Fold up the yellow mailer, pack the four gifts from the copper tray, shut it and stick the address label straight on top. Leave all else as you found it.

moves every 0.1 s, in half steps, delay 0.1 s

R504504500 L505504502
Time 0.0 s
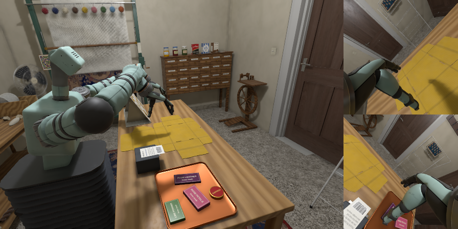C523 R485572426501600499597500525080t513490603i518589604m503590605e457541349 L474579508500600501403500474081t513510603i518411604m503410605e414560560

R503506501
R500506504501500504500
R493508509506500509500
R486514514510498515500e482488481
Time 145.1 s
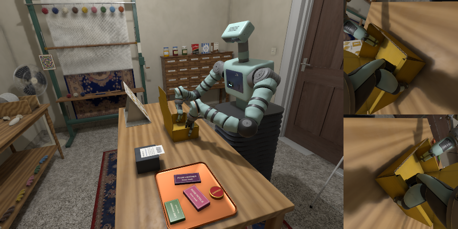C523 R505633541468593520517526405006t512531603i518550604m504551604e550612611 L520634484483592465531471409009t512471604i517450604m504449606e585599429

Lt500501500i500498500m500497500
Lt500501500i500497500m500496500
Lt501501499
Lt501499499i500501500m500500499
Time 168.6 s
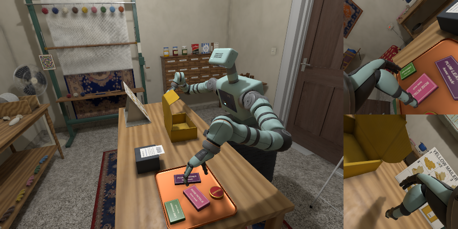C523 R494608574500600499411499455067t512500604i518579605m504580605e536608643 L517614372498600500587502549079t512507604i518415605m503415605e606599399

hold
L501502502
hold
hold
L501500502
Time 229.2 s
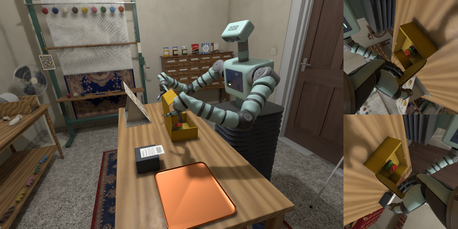C523 R479594541446550432584521449040t513513604i517565605m503566605e538599612 L493594471424550541443478421040t513487604i517435605m504435605e579589427

R509508505481518475500 L509508501528482484500
R508508503481518475500 L509510501528482484500
R507508501481518475500 L507508501529482486500
R509508501479518476500 L507508501527482487500
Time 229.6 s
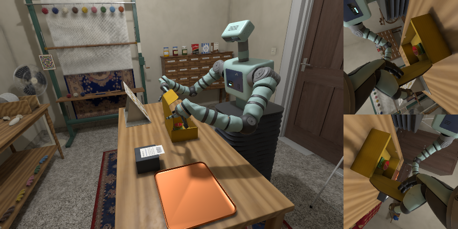C523 R480596541446550432577497437040t513513604i517565605m504566605e543604613 L495596471424551542453503412040t513487604i517435605m504434605e584594427

R509508501479518476500e524526490 L510508503527482487500t500499500
R509508501481518475500e523524488 L510508504529480486500
R509508501481518475500t500501500 L510508504529480486500
R511508500479520476500 L508510503529482486500
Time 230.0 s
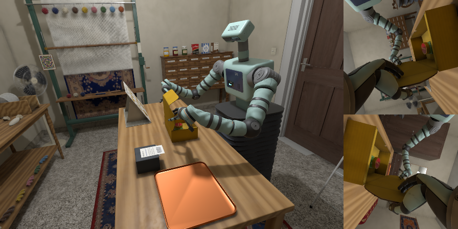C523 R482597542447550432565473429041t512512604i517565605m504567605e549610611 L496597472424550541468527409040t512487604i517435605m504434605e589600428

R509510501481520475500 L509508505529482486500t501499500
R510510498481518475500m500497499 L509508507528482484500
R510508498479518476500t502501500 L509510507526482485500t502499500
R509508496479518476500 L507508508527480487500
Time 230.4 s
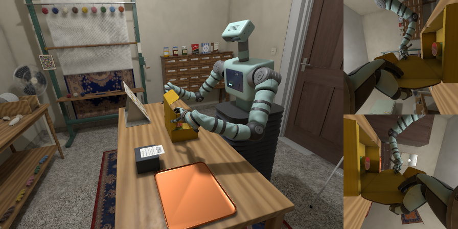C523 R484598541446550432547451427041t511512604i517565605m504568605e556616610 L498598473425551542485549414040t512487604i517435605m504434606e595606430

R511508496481520475500t503502500m499496499 L508508510529480486500
R511508496481520475500m499498500 L508508510529480486500m499502499
R510508494479520476500t502506500i500497500 L508506510529482486500t503499500
R510508494479518476500t502508500i500495500m500497500 L507506512529482486500
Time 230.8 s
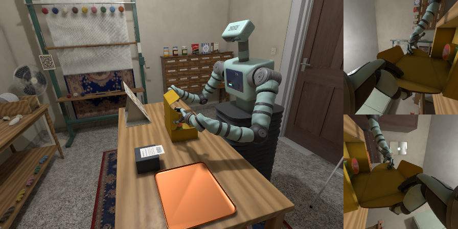C523 R486599541446550432526433430041t512513604i517565605m504568605e564621607 L500599474424550541504567425040t512487604i517435605m503434605e601612433

R511506491479518474500 L508506514529480486500e521522520
R511506489481520473500i500497500 L508506514529480486500m500502500e521520520
R511506489481520475500t501500500i500501500 L506506515529482486500e519516514
R512504487479518476500t501498500i500502500e526508500 L506506519529482486500e517512510
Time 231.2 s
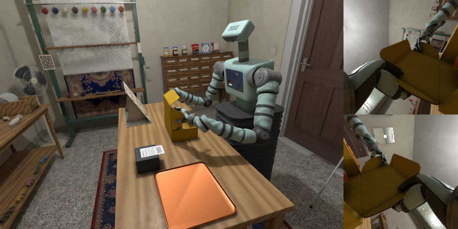C523 R488600539446550432502421439033t511518604i517560605m504567605e572626603 L501600477424550542522580444040t512487604i517435605m503435605e607617437

R511504485479518476500i500503500e518504517 L504506520526482485500t504499501m501501500e515508509
R507506486483516479500t503501500i500499500m499497500e515504505 L501504519523484488500e509506505
R504506488488510486500e506502500 L498506516519490493500t509500501i500498500m500499500e503502503
R500508496497500497500t507500501i501500500m499498500e494496511 L498508505504500499500t513499501e495498498
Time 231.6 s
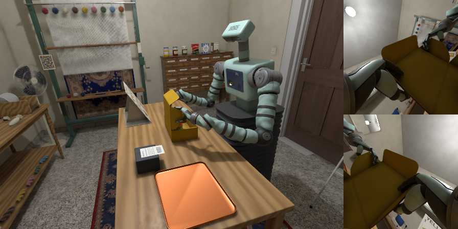C523 R490600536446550432482414451035t504516603i517562605m504566605e578627603 L502600480424550541535585462041t504488604i517435605m505434605e611619439

R497510503508492510500t509498501i500503500m499499500 L499510496491508504500t515501501i500497500m499498500
R495510509514486518500t508493501i500508500m499503500 L498510490482514509500t516502501i500497500m498498500
R493510514517482521500t508496501i500504500m499500500 L498510486477518513500t515503500m498498500
R492508516518482523500t507490501i500507500m499505500 L500510483474518515500t514507500i500495500m498496500
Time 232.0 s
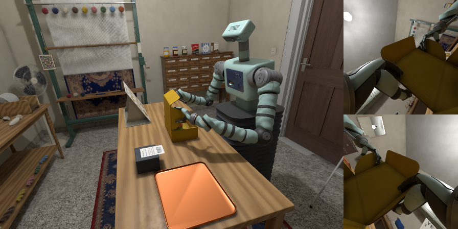C523 R490601538446550433493417444041t508513604i517566605m504568605e575626607 L502600478424550541528583452045t511488605i517431605m504430605e610618439

R492504518519482525500t506495501i500502500m500502500 L501508482473520513500t510505499i500498500m499498500
R495502519519482525500t505489500i500507500m499507499 L501504482473520513500t507509499i500494500m499495500
R494500517519482525500t503494499i500502500m499503499 L501502482472518516500t503506499i500497500m500497500
R493502514519482525500t502490499i500507500m499508499 L498500486472518516500t501510500i500494500m500494500
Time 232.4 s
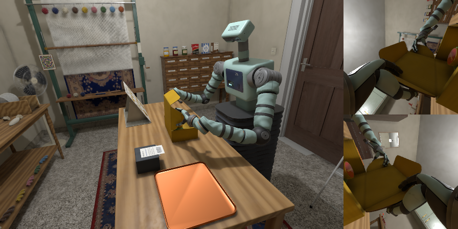C523 R488601541446550432516427433055t515504605i518572605m503574605e569622613 L501602474424550542511573433058t522496604i518427605m503425605e606616436

R492498512519482525500t498497500i500504500m500503500 L497498488473518513500t493503500i500498500m500497500
R494490517516484519500t497497500i500506500m501504500 L501490482477516512500t491502500i500496500m501497500
R497480525512488514500t497500500i500504500 L507478475482512509500t491499500i500497500
R505456533506494509500 L517458474
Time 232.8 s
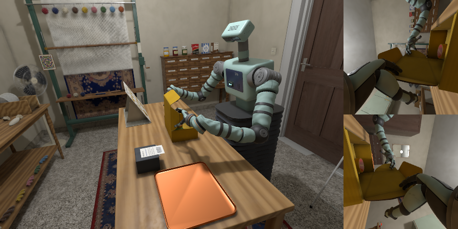C523 R486600545446550432536441428066t514499604i518578605m503579605e562617617 L501600470424550542495559420067t516501604i518422605m503421605e602611432

R511440537501500502500 L527440472500500500500
R507456538495510493500 L523454467507490497500
R499480535490520485500 L513478467516480491500
R495492524485526480500 L505492474522474489500
